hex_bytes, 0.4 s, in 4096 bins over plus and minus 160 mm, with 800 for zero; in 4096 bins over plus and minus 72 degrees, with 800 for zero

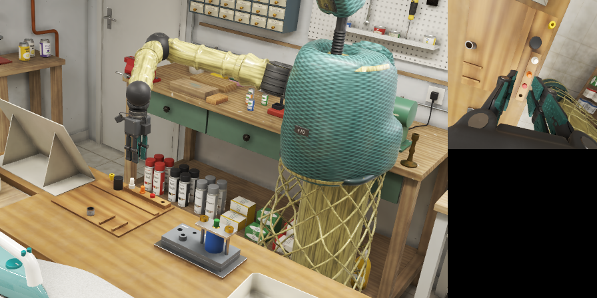R -233 860 1887, 0 100 0, 56 0 83, 31. Camera 1042, 4 39 92, 100 -9 0

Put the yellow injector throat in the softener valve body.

C6C94085E800800800B8C
